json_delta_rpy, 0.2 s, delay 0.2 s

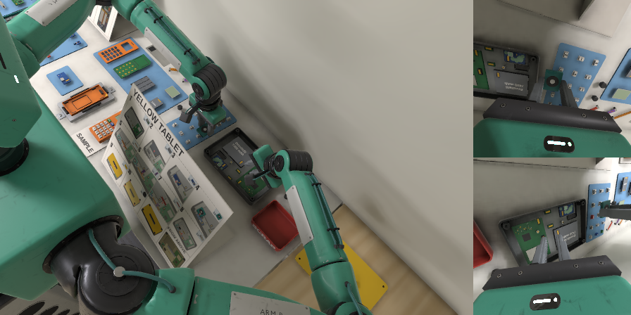R 525 -144 70, -1 51 -86, 1 86 51, 20. L 509 48 70, 0 -1 -100, -1 100 -1, 33. Base. Camera 113 -391 948, 40 30 -87, 74 -66 11

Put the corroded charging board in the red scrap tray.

{"right": {"position": {"x": -11.5, "y": 24.5, "z": -0.4}, "rotation": {"roll": -8.5, "pitch": -0.1, "yaw": 0.1}}, "left": {"position": {"x": 6.0, "y": 45.7, "z": 0.0}, "grip": 0.00}}
